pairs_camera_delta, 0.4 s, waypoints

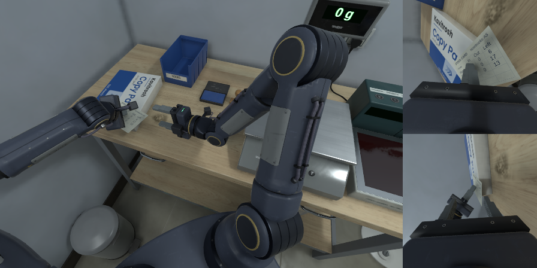R -145 -62 670, -89 -25 38, 12 68 72, 65. L -297 -82 732, -3 -12 99, 16 98 12, 0. Camera 607, 0 -60 -80

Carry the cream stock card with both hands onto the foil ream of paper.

R: position x=+17 y=-15 z=+10 rotation rx=-1.9 ry=+6.2 rz=-0.1 grip=+9 | L: position x=-10 y=-30 z=+27
